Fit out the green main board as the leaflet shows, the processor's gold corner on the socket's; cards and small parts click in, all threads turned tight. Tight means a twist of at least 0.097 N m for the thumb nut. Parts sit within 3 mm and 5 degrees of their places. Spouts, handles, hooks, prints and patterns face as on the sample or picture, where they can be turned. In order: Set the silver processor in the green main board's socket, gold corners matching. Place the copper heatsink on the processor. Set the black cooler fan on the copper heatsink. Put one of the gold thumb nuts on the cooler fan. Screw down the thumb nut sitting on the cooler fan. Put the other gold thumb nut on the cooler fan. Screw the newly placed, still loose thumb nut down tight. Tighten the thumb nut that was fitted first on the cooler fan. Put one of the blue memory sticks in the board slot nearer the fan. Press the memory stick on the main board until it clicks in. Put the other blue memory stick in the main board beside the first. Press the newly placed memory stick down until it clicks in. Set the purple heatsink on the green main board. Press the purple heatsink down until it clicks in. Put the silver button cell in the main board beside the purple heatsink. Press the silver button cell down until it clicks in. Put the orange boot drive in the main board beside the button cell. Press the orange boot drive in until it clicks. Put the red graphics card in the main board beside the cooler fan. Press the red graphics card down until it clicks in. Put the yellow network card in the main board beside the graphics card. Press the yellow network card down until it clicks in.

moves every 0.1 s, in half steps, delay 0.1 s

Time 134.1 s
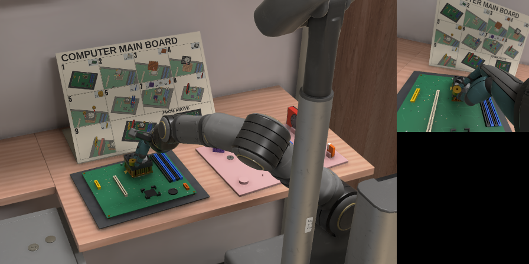C532 R462729576450587499499500600000t507531603i513549605m506538553e529660491

Rt515531483
hold
R491498499t508527485i506472482
Rt506520488
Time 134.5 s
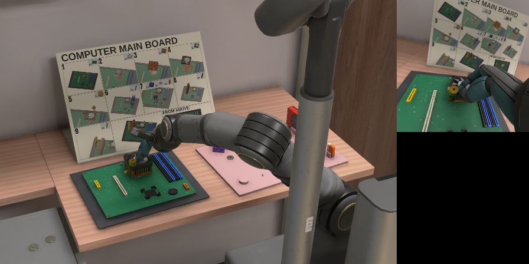C532 R463729577451587500499500600000t510542599i515542602m506538553e529660491

Rt507518489i506475484
Rt507516489
Rt507509494i505482490m500500501
Rt505491502i502500500m500499504
Rt502474505i500518504m500499508
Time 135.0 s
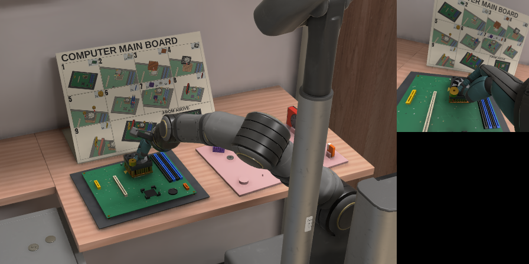C532 R463729578451587500500500600000t507545598i515541603m506538553e529660491

Rt502472504i500522504m500499505
Rt503474504i499521502m499500505
Rt507477504i499510500m499500503
Rt504491502i499502499m500500503
